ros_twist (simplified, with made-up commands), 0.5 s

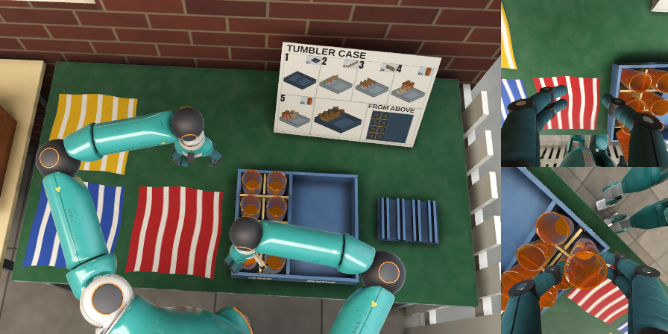R 328 36 144, -1 0 -100, -94 35 1, 46, tips 0 -32 145, 12 31 146, -12 31 147. L 473 258 198, 0 1 -100, 35 -94 -1, 50, tips 0 34 146, 12 -33 146, -12 -33 146. Base. Camera 129 -93 1461, 29 17 -94, 47 -88 -1

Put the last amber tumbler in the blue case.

right_twist: {linear: {x: 0.000, y: 0.001, z: -0.024}, angular: {x: 0.00, y: 0.00, z: 0.00}}
right_gripper: {position: 0.031}
right_thumb: {thumb_x: 0.000, thumb_y: 0.000, thumb_z: 0.000}
right_index: {index_x: 0.000, index_y: 0.000, index_z: 0.000}
right_middle: {middle_x: 0.000, middle_y: 0.000, middle_z: 0.000}
left_twist: {linear: {x: 0.000, y: 0.000, z: 0.000}, angular: {x: 0.00, y: 0.00, z: 0.00}}
left_gripper: {position: 0.050}
left_thumb: {thumb_x: 0.000, thumb_y: 0.000, thumb_z: 0.000}
left_index: {index_x: 0.000, index_y: 0.000, index_z: 0.000}
left_middle: {middle_x: 0.000, middle_y: 0.000, middle_z: 0.000}
cmd_vel: {linear: {x: 0.000, y: 0.000}, angular: {z: 0.000}}
